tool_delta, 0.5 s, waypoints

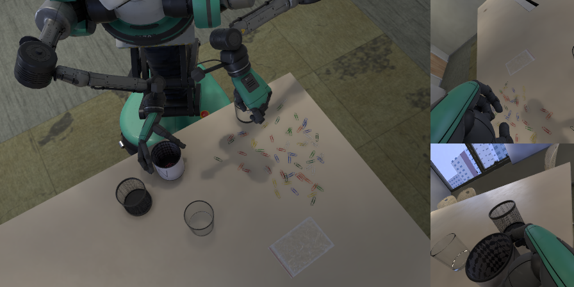R -206 1076 497, 58 43 -69, -77 1 -64, 96, tips 15 -12 123, 21 104 125, 4 107 125, -13 107 122, -28 104 102. L 36 931 548, -1 100 0, -64 -1 77, 8, tips 17 -30 107, 18 -63 108, 7 -43 74, -10 -40 66, -22 -39 60. Camera 1145, -5 89 45, 100 6 0

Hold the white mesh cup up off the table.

R500500481t500500500i500501500m500500500r500500500l500500501 L500500500500500500501t500500500i500500500m500500500r500500500l500500500
